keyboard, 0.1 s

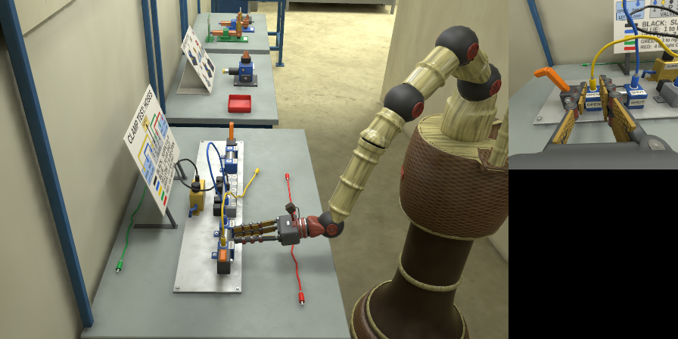R -18 935 1073, -98 18 -1, -1 2 100, 24. Base. Camera 1880, 1 54 84, 100 -3 0

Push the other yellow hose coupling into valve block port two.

> d10 r6 w8 k4 e2 l4 z5
